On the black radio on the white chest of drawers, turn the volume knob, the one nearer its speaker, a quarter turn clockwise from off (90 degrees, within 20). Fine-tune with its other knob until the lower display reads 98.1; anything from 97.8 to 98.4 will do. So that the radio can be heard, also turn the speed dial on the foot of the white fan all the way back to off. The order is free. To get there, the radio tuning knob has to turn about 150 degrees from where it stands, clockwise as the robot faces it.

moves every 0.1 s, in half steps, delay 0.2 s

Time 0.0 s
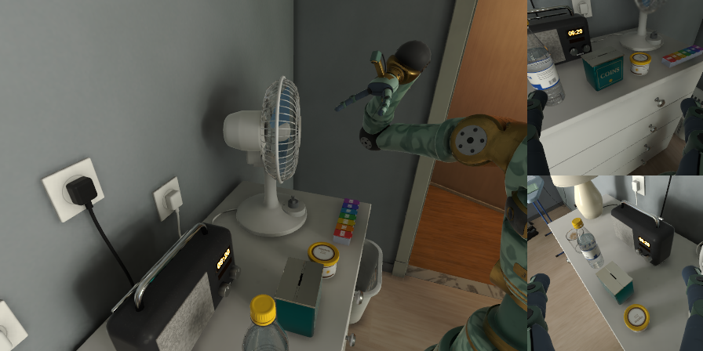C530 R542541381428541445445514582083t500451596i500549597e574576438 L563581292442524578581509558083t500550596i500451597e644598247

R502498501 L502498499
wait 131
R504494499 L502494501
R504478499e495482497 L504478501e494492508
R504462501e492468494 L504462501e494480514
R502456501e494464493 L502458499e495470512
R502462499e496468495 L502462499e496472509
R502474499e497478497 L502474499e496482509
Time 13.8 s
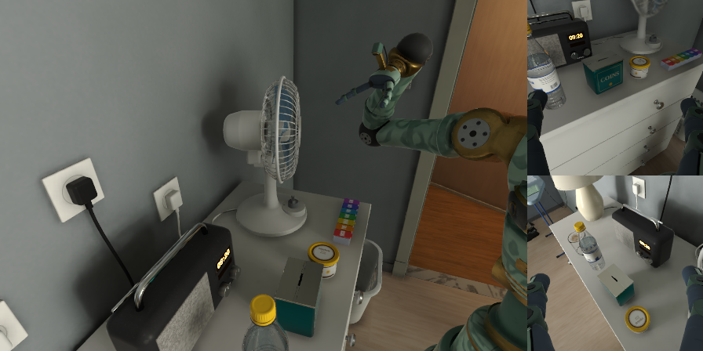C530 R542536381427541445445514582083t500451596i500549597e574572438 L563576292442524578581509558083t500550596i500451597e643596248

R502490499 Le495496505
hold
hold
L502498501
hold
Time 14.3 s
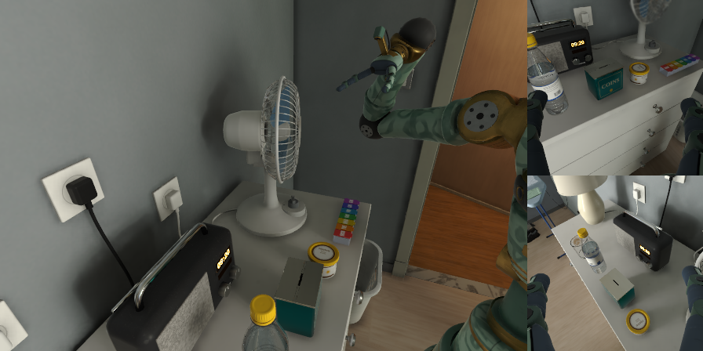C530 R542531381428541445445514582083t500450596i500549597e573567437 L563571292442524578581509558083t500550596i500451597e642592250

hold
hold
hold
hold
hold
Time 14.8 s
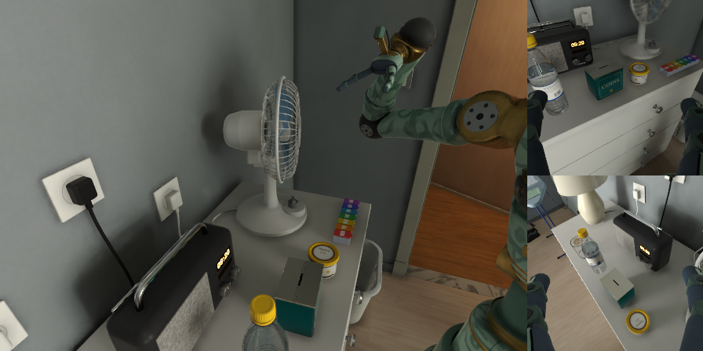C530 R542531381428541445445514582083t500450596i500549597e573567437 L563571292442524578581509558083t500550596i500451597e642592250

hold
hold
hold
hold
hold
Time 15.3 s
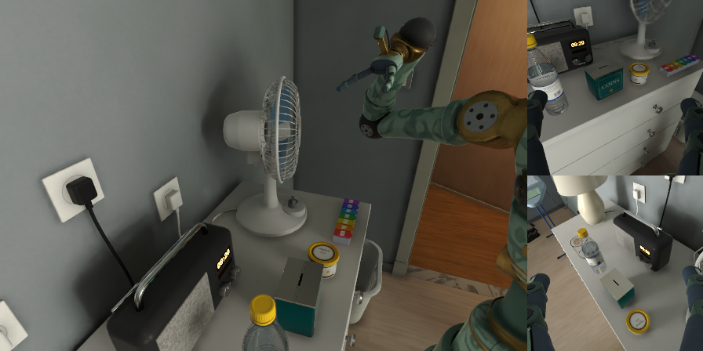C530 R542531381428541445445514582083t500450596i500549597e573567437 L563571292442524578581509558083t500550596i500451597e642592250

hold
hold
hold
hold
hold
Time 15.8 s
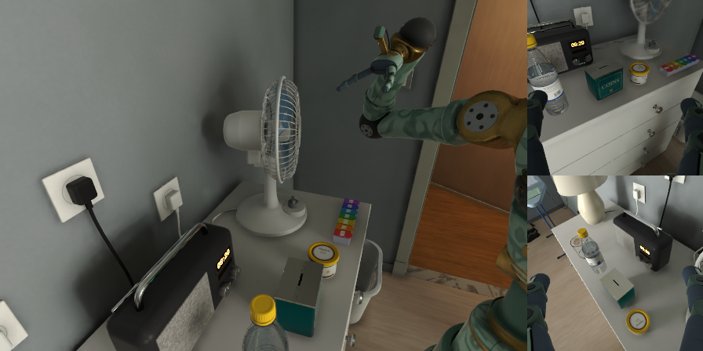C530 R542531381428541445445514582083t500450596i500549597e573567437 L563571292442524578581509558083t500550596i500451597e642592250

hold
hold
hold
hold
hold
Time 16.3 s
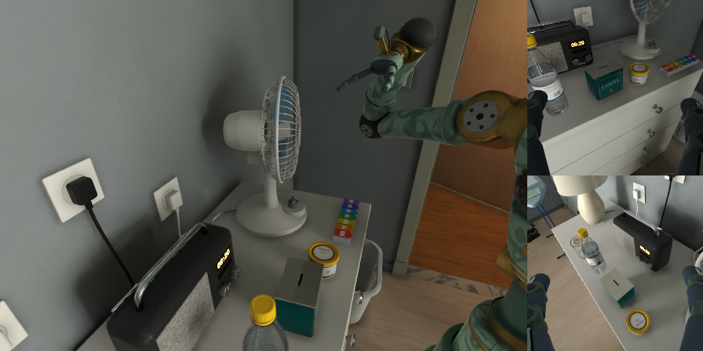C530 R542531381428541445445514582083t500450596i500549597e573567437 L563571292442524578581509558083t500550596i500451597e642592250

hold
hold
hold
R487522497512488499500t500506500i500491500
R471548493524476497500t500512500i500488500
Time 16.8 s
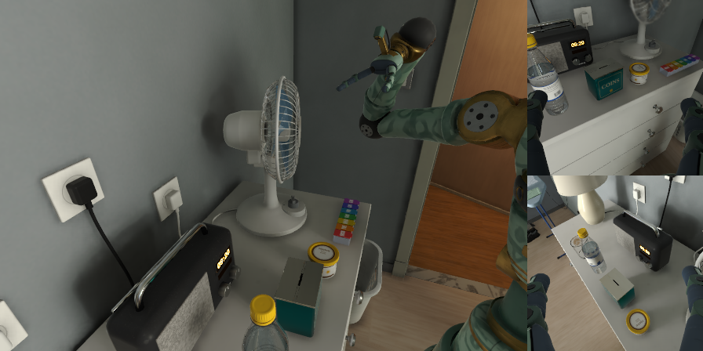C530 R542531381428541445445514582083t500450596i500549597e573567437 L563571292442524578581509558083t500550596i500451597e642592250

R460570490536468496500t500511500i500489500
R454584490546464495500t500509499i500490499
R455594494554462493500t500507500i500489500
R460598499560464494500t500505500i500490500
R466598505563464495500t500505500i500495500
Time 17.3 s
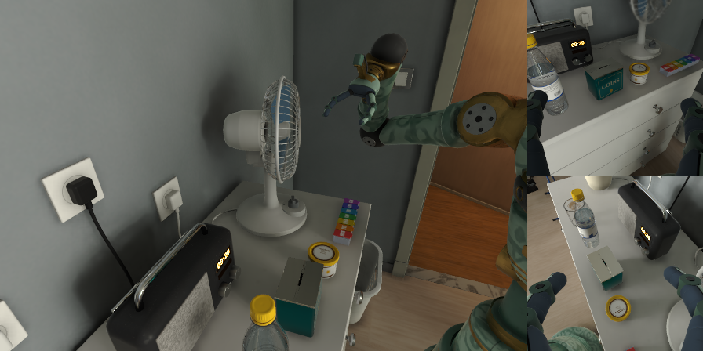C530 R534546379442558443428496569062t500463597i500536597e574573436 L563571292442524578581509558083t500550596i500451597e642592250

R474594509563466495500t500506500i500496500
R481590515562466493500t500501500
R488588524564466491500t500508499i500480495e490444509
R496586532563464489500t500501500i500499500e482476495
R501584541561464487500t500503500i500498500e481512484
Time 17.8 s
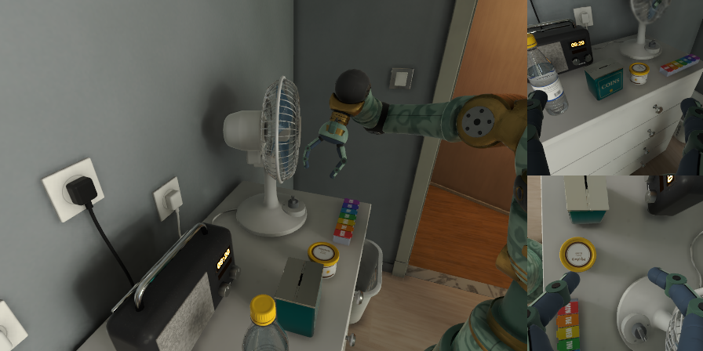C530 R525573381463588471409472531044t500471597i500526597e575563439 L563571292442524578581509558083t500550596i500451597e642592250

R505582548561462487500i500509501
R509580554560462485500
R507574562558462486500
R505570569555460489500
R499560571548464493500
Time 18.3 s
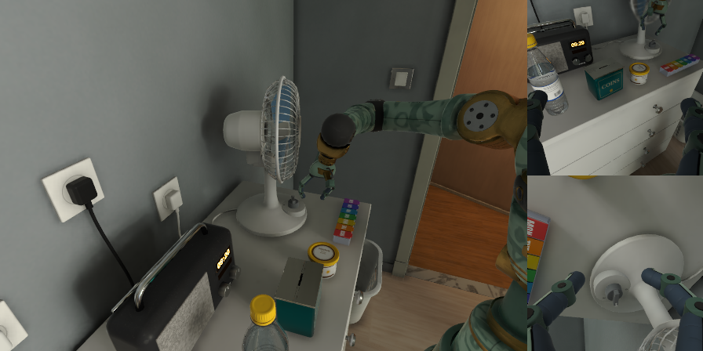C530 R524597394477596516404480482038t500475596i500523596e572563437 L563571292442524578581509558083t500550596i500451597e642592250

R493550566539468500500
R489542557531474506500
R486532547523480508500
R487522537517486508500
R490516525513490509500
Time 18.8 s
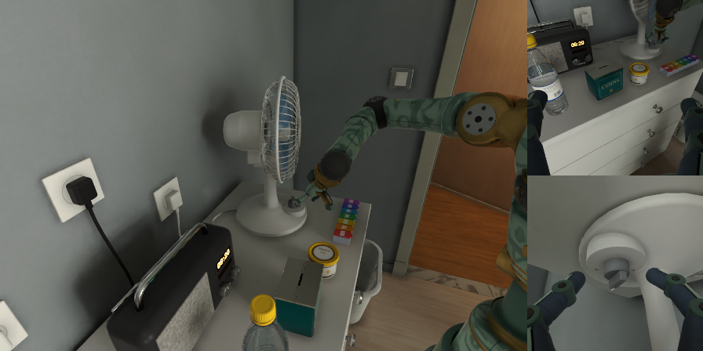C530 R523612412471583547415499448040t500475596i500525596e575561440 L563571292442524578581509558083t500550596i500451597e642592250

R495508514506494507500
hold
R502498499500500500500
R502498499
hold
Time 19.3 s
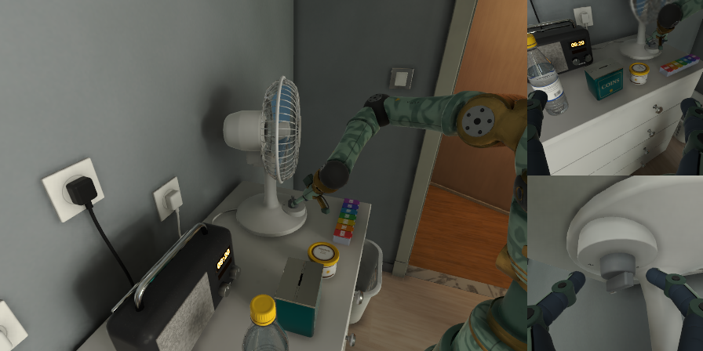C530 R520616419462577552419500441040t500475596i500525596e576560440 L563571292442524578581509558083t500550596i500451597e642592250

hold
hold
hold
R504496501
hold
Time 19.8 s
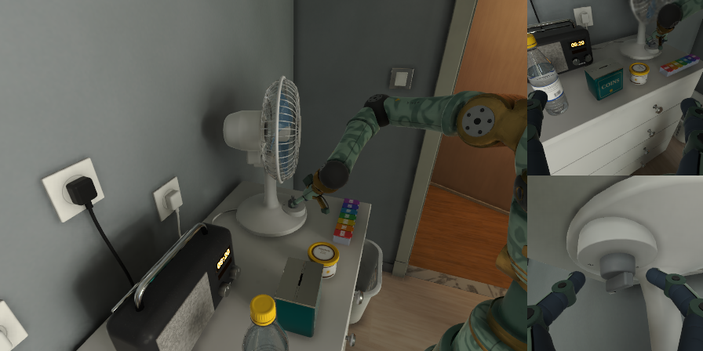C530 R520616419462577552419500441040t500475596i500525596e575560440 L563571292442524578581509558083t500550596i500451597e642592250

hold
hold
R502498499
hold
hold
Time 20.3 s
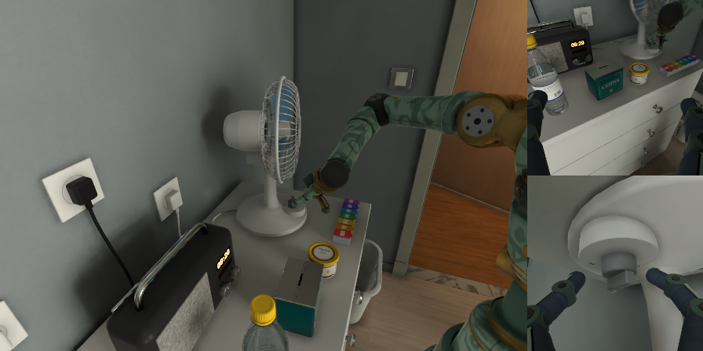C530 R521616419462577552419500441040t500475596i500525596e576560440 L563571292442524578581509558083t500550596i500451597e642592250

hold
hold
hold
hold
hold
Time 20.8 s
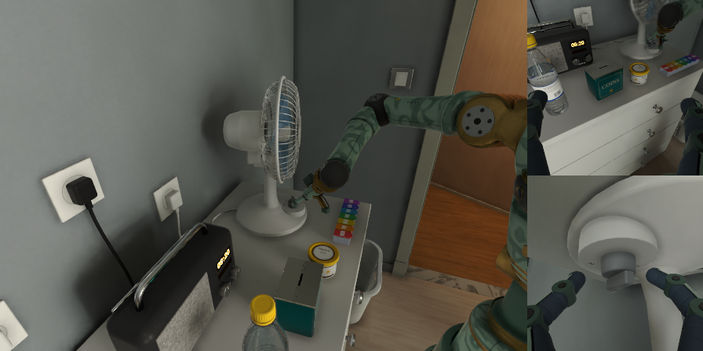C530 R520616419462577552419500441040t500475596i500525596e576560440 L563571292442524578581509558083t500550596i500451597e642592250

hold
hold
hold
hold
hold
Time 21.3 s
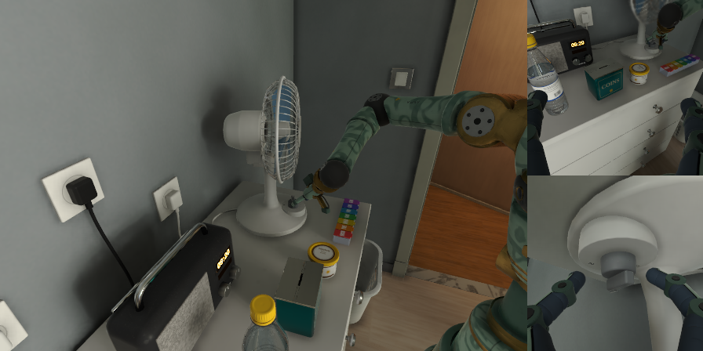C530 R520616419462577552419500441040t500475596i500525596e576560440 L563571292442524578581509558083t500550596i500451597e642592250

hold
hold
hold
R496504507
R488512516
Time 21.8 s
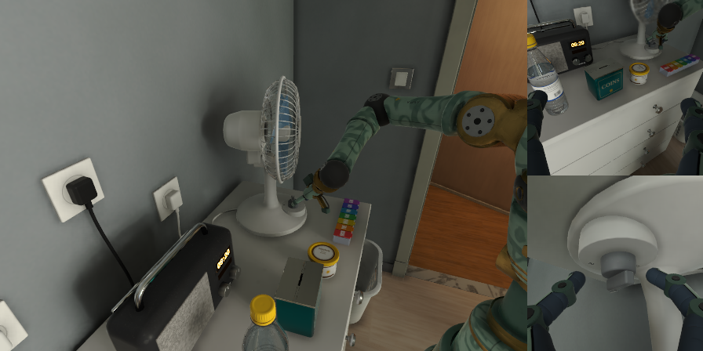C530 R520616419462577552419500441040t500475596i500525596e576560440 L563571292442524578581509558083t500550596i500451597e642592250

R486514518
R488512516
R491508513
R494506510
hold
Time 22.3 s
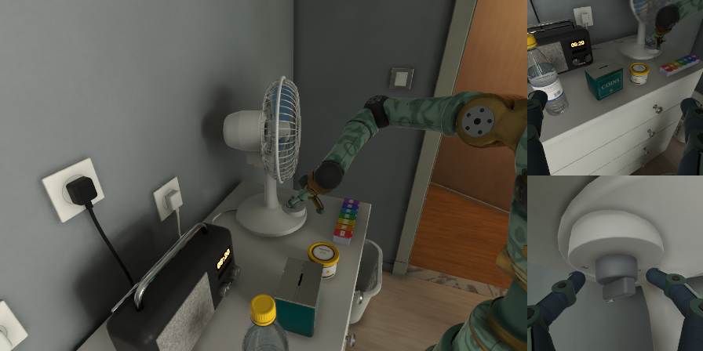C530 R517619422462577552419500441040t500475596i500525596e575561440 L563571292442524578581509558083t500550596i500451597e642592250

hold
R502498499
hold
hold
hold
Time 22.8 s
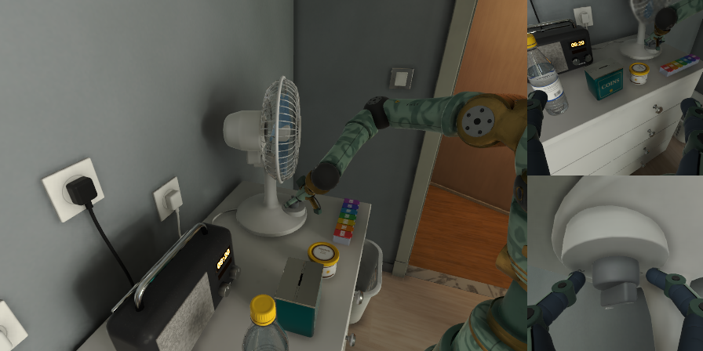C530 R516620423462577552419500441040t500475596i500525596e575562440 L563571292442524578581509558083t500550596i500451597e642592250

hold
Rt500505500i500495501
hold
Rt500505500i500495500
Rt500505500i500495500
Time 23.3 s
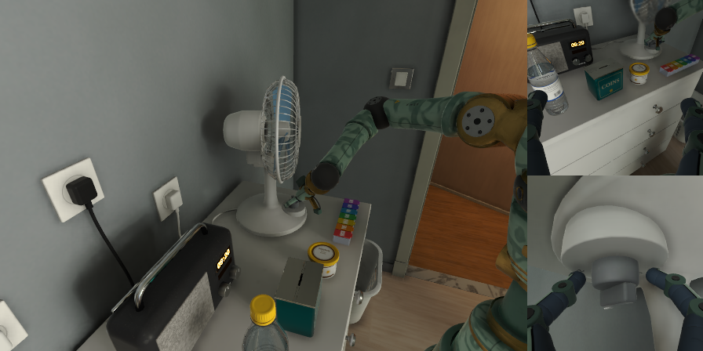C530 R516620423462577552419500441038t500476597i500525597e575562440 L563571292442524578581509558083t500550596i500451597e642592250

Rt500505500i500494500
Rt500501500
Rt500505498i500492498
Rt500512496i500483494
Rt500518493i500475489
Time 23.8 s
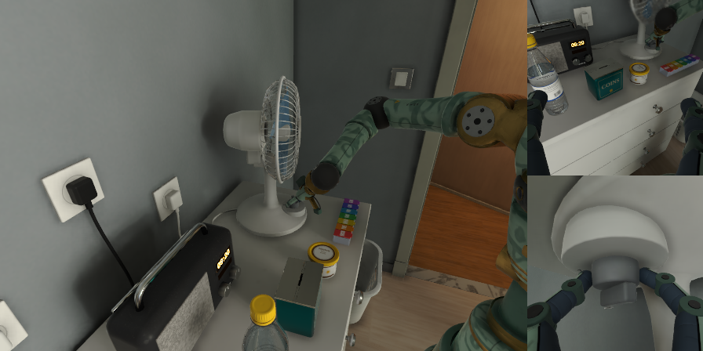C530 R516620423462577552419500441027t500481597i500519597e575562440 L563571292442524578581509558083t500550596i500451597e642592250

Rt500518493i500476489
R502498499500496500500t500518493i500475489
R502498499500486500500
R504498501500476500500
R504498501500466500500
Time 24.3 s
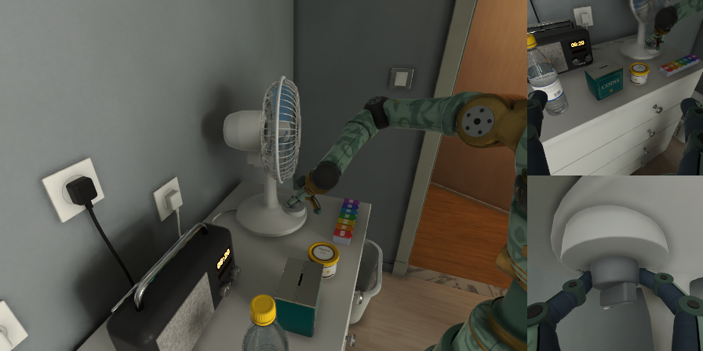C530 R516620423462577552420500440025t500482596i500518597e576561440 L563571292442524578581509558083t500550596i500451597e642592250

R504498501500458500500
R505498503500454500500
R505498503500454500500
R502498501500454500500
R502498501498452501500
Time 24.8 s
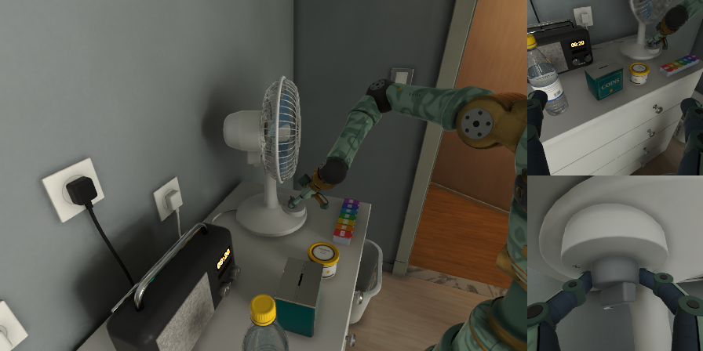C530 R516620424447577536444500417024t500482596i500518597e577549442 L563571292442524578581509558083t500550596i500451597e642592250

R503498503498452501500
R502498501500452500500
R502498501500452500500
R501498502500452500500
R501498502500454500500
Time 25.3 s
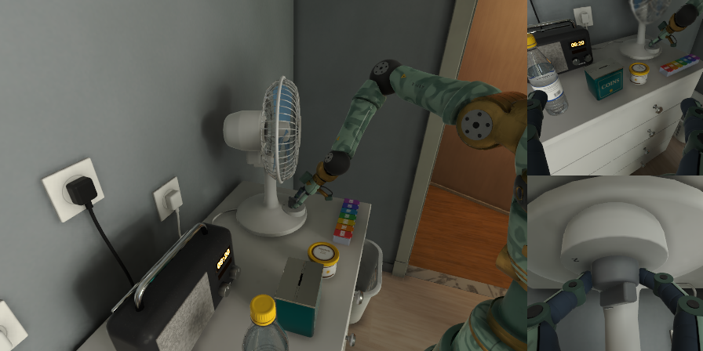C530 R517620424437577509485500401024t500482596i500518597e578538441 L563571292442524578581509558083t500550596i500451597e642592250

R502498501501454502500
R502498501500458500500
R502498501500462500500
R502498499500466500500
R502498499498472501500
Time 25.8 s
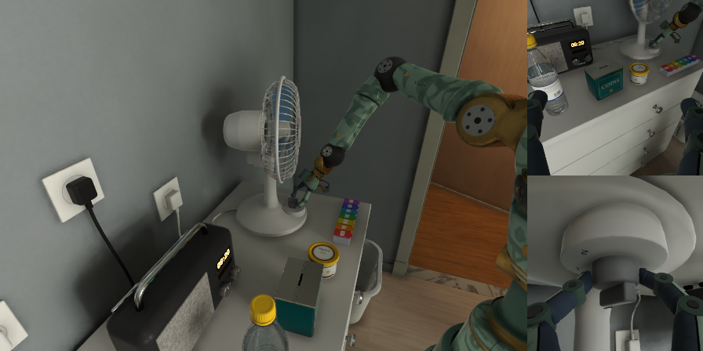C530 R516620424439577482528500404024t500482596i500518597e581538443 L563571292442524578581509558083t500550596i500451597e642592250

R502498499498478501500
R502498499500484500500
hold
hold
hold
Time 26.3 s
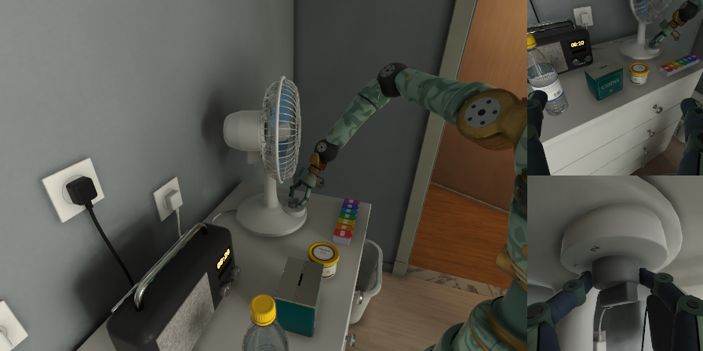C530 R516620424445577467551500414024t500482596i500518597e584541444 L563571292442524578581509558083t500550596i500451597e642592250

hold
hold
hold
hold
hold
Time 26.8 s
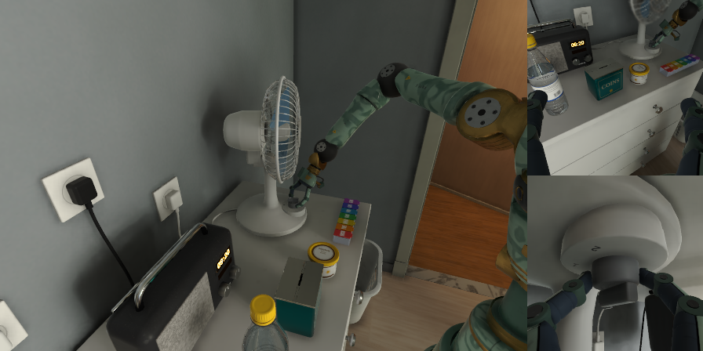C530 R516620425445577467551500414024t500482596i500518597e584541444 L563571292442524578581509558083t500550596i500451597e642592250

hold
hold
hold
hold
hold
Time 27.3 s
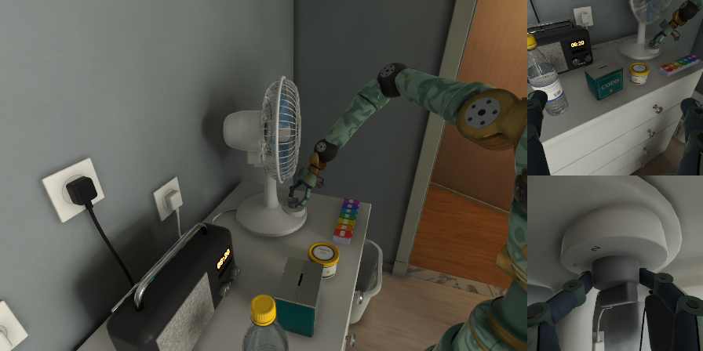C530 R516620425445577467551500414024t500482596i500518597e584541444 L563571292442524578581509558083t500550596i500451597e642592250

hold
hold
hold
hold
hold
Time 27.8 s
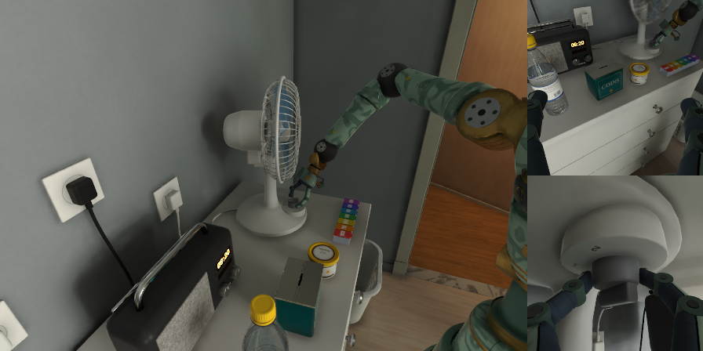C530 R516620425445577467551500414024t500482596i500518597e584541444 L563571292442524578581509558083t500550596i500451597e642592250

hold
hold
hold
hold
hold
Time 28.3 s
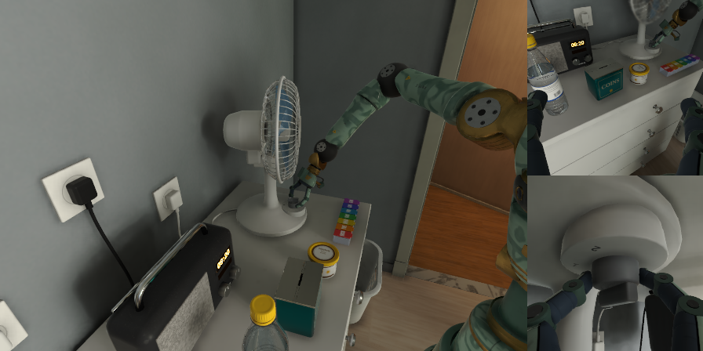C530 R516620425445577467551500414024t500482596i500518597e584541444 L563571292442524578581509558083t500550596i500451597e642592250

hold
hold
hold
hold
hold
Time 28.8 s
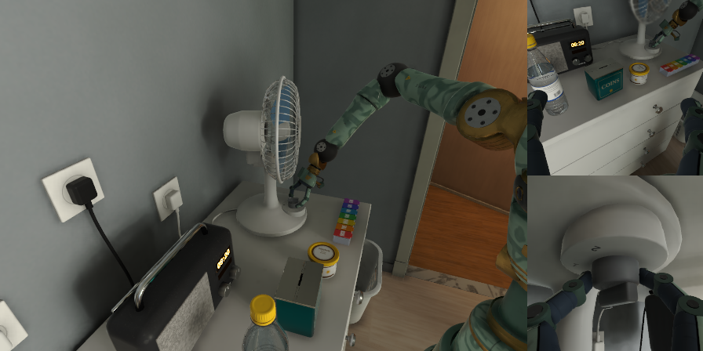C530 R516620425445577467551500414024t500482596i500518597e584541444 L563571292442524578581509558083t500550596i500451597e642592250

Ri500475488
hold
hold
hold
hold
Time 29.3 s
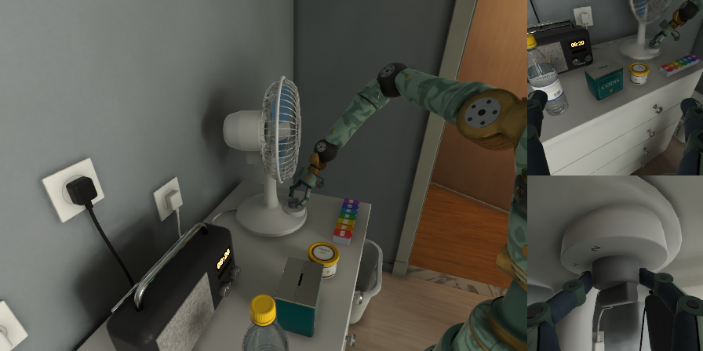C530 R516620425445577467551500414024t500482596i500518597e584541444 L563571292442524578581509558083t500550596i500451597e642592250

hold
hold
hold
hold
hold
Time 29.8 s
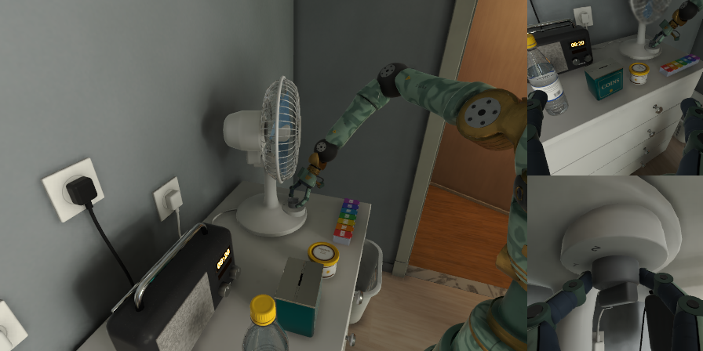C530 R516620425445577467551500414024t500482596i500518597e584541444 L563571292442524578581509558083t500550596i500451597e642592250

hold
hold
hold
hold
hold
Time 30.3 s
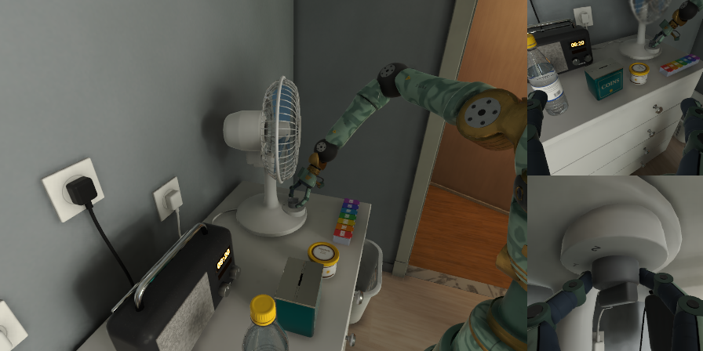C530 R516620425445577467551500414024t500482596i500518597e584541444 L563571292442524578581509558083t500550596i500451597e642592250

hold
hold
hold
hold
hold
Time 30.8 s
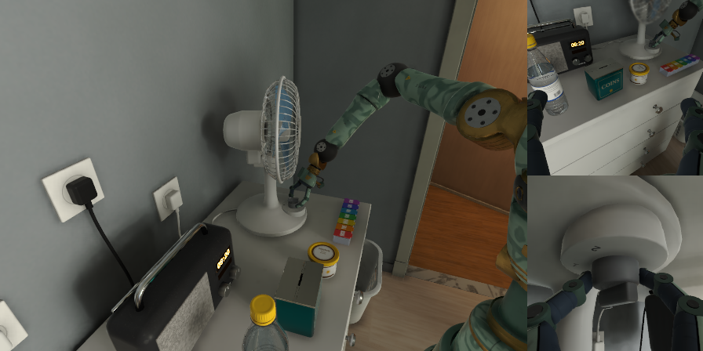C530 R516620425445577467551500414024t500482596i500518597e584541444 L563571292442524578581509558083t500550596i500451597e642592250

Rt500514496i500479491
Rt500505499i500491498
Rt500499500i500501500
Rt500497500i500503500
Rt500496500i500505500
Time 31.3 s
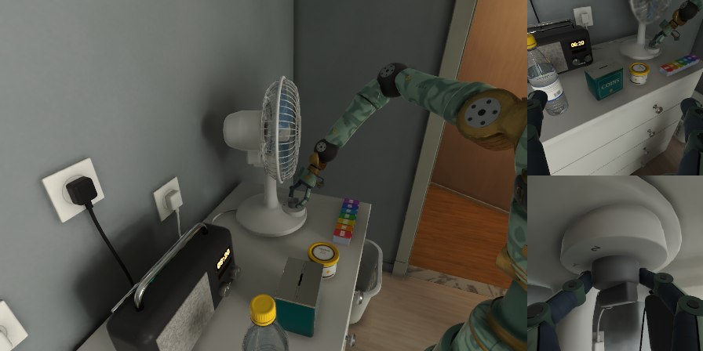C530 R516620424445577467551500414025t500482596i500518597e584541444 L563571292442524578581509558083t500550596i500451597e642592250

Rt500493500i500507500
Rt500495500i500505500
hold
R504498501
R514490506
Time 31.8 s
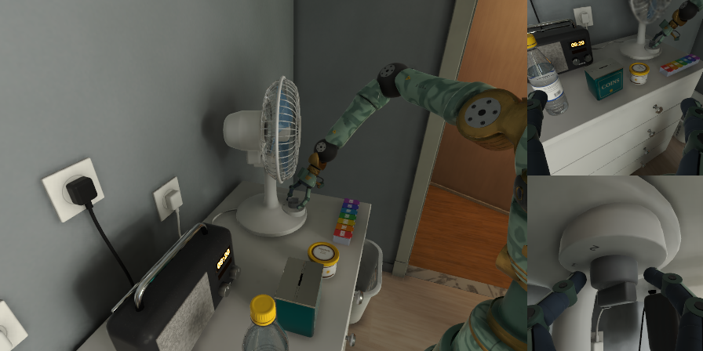C530 R516620424445577467552500414039t500475596i500525597e584542444 L563571292442524578581509558083t500550596i500451597e642592250

R527482513501502502500
R528476505513514511500
R520472490527528522500
R502468456532542524500
R487466423529552523500e457508487
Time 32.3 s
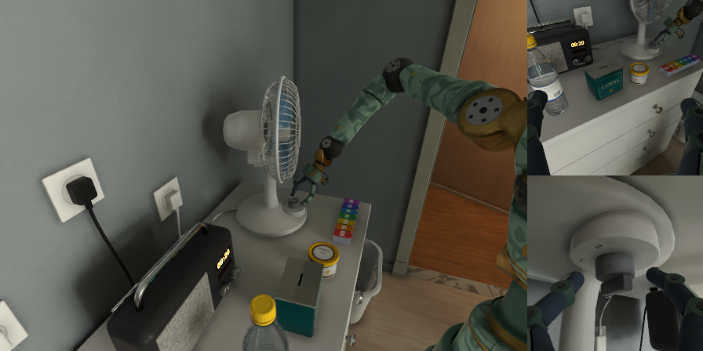C530 R520617426441576473547505412041t500474596i500526597e588537445 L563571292442524578581509558083t500550596i500451597e642592250

R475472403519548516500
R467474397508540506500
R459478397499534498500
R455482396494530493500
R450486395492528492500
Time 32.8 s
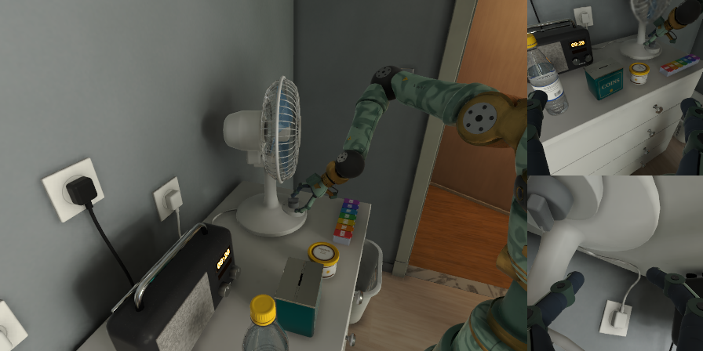C530 R515609406428567515507529404041t500474596i500526597e578547443 L563571292442524578581509558083t500550596i500451597e642592250

R448488394490524488500e423604393
R447490392490522486500e419566381
R447492392488522485500e428542373
R446496395488522485500
R445500399489522484500
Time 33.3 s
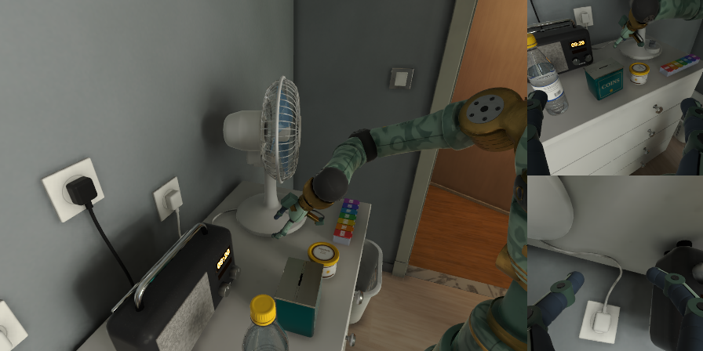C530 R501606378440576526485521403041t500474596i500526597e560579420 L563571292442524578581509558083t500550596i500451597e642592250

R448502409489524484500
R453506420492524486500
R457512435495524491500
R464516452498524494500
R474518472501524498500
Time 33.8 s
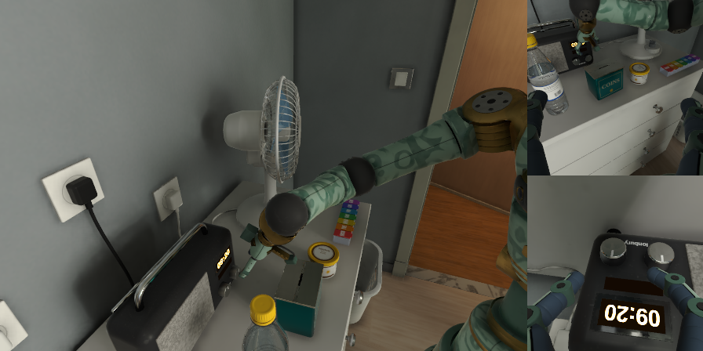C530 R486606351458586529467515407041t500474596i500526597e546579385 L563571292442524578581509558083t500550596i500451597e643592250

R485516490504520501500
R494510500502512501500
hold
R504500505500502500500
hold
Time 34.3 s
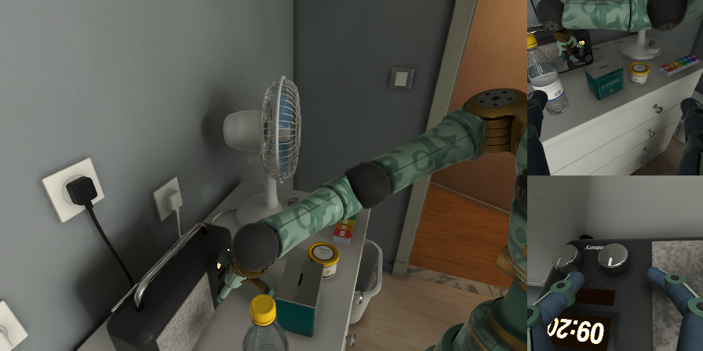C530 R479611343466587537451517415041t500474596i500526597e544572366 L563571292442524578581509558083t500550596i500451597e643592250

R503500503t500504500i500496500
R500508508t500505500i500492499
R495518514t500503500i500497500
R494522514
R495520514
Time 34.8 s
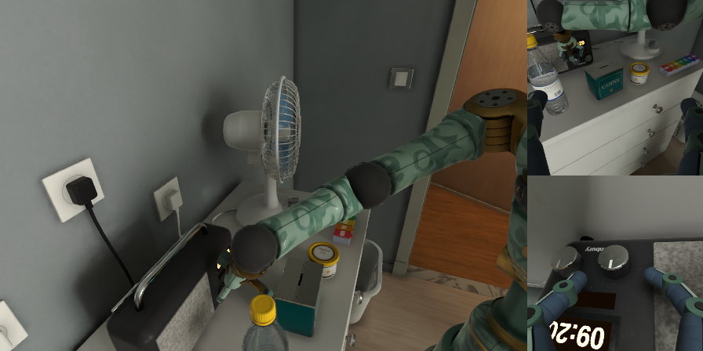C530 R478612344467587537450517415035t500477596i500523597e544572365 L563571292442524578581509558083t500550596i500451597e643592250

R497516511i500501500
R498512509
R502504506
R504500505
hold
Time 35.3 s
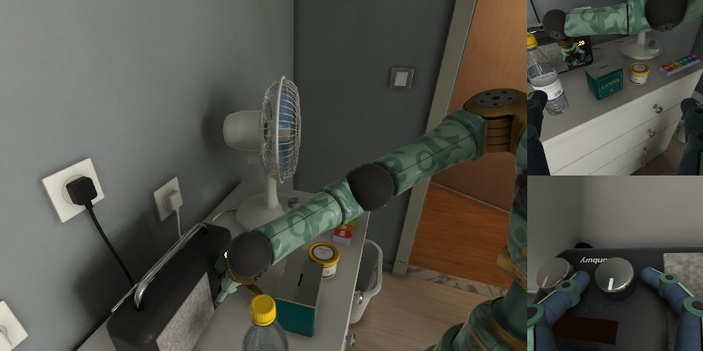C530 R476617347467587537450517415033t500478596i500522597e545571363 L563571292442524578581509558083t500550596i500451597e643592250

hold
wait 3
R505498505
hold
hold
hold
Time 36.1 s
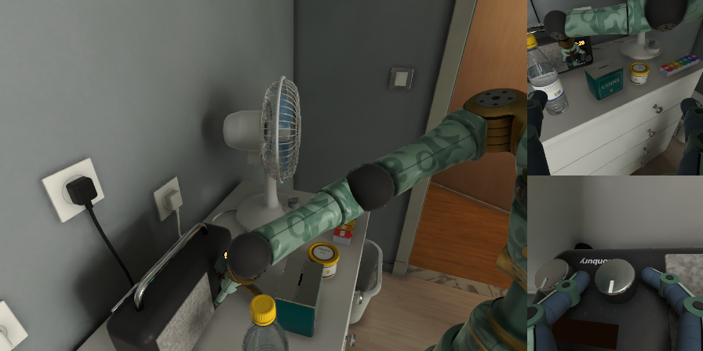C530 R476618347467587537450517415033t500478596i500522597e545572363 L563571292442524578581509558083t500550596i500451597e643592250

Rt500505500i500495500
hold
Rt500505500i500494500
Rt500505500i500494500
Rt500505500i500499500
Rt500503499i500494498
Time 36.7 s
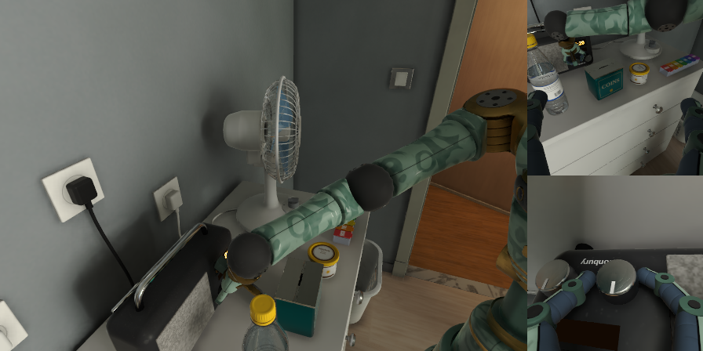C530 R476618347467587537450517415026t500482596i500519597e545572363 L563571292442524578581509558083t500550596i500451597e643592250

Rt500509496i500485494
Rt500514494i500476490
R505498503494500502500t500515494i500476489
R505496505485500506500t500515494
R506496507474500511500
R506498507463500514500
R506498507457500516500
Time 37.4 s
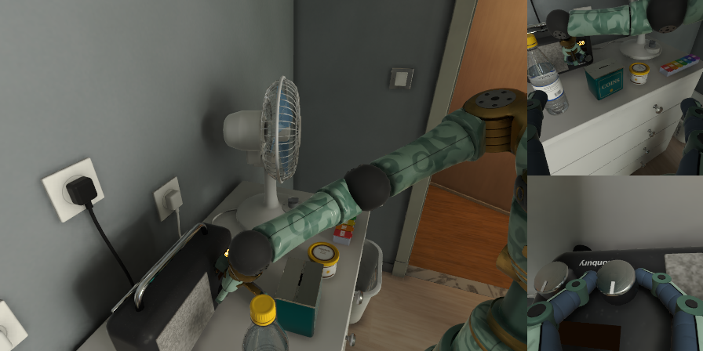C530 R476618347465588533450512414021t500485596i500517597e545574367 L563571292442524578581509558083t500550596i500451597e643592250

R506498507453500519500
R506498507451500520500
R506498507451500518500
R506498507453500517500
R506498507453502519500
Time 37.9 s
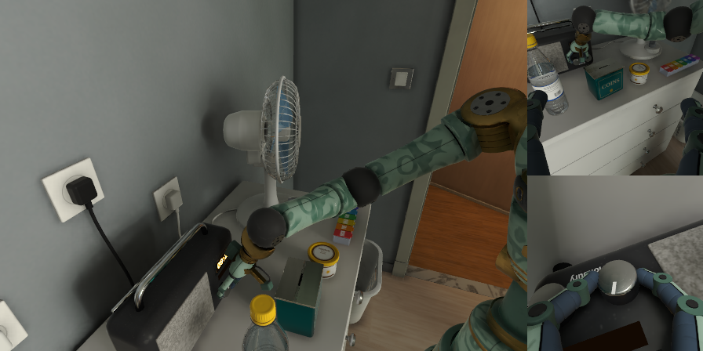C530 R477618347450587498452470418021t500485596i500517597e549585386 L563571292442524578581509558083t500550596i500451597e643592250

R506500507451500520500
R506500507451500518500
R505500505453500517500
R505500505453498517500
R505500505453498517500
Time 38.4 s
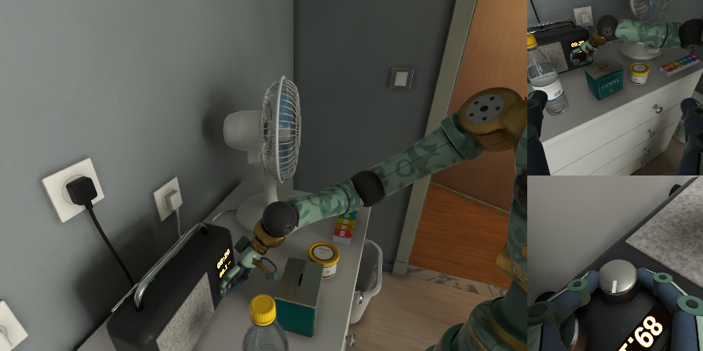C530 R477618348437568462460430440021t500485596i500517597e558594397 L563571292442524578581509558083t500550596i500451597e643592250

R505500505455498517500
R505500505459500516500e511504516
R504500505466500513500
R504500505472500512500
R504500505477500508500
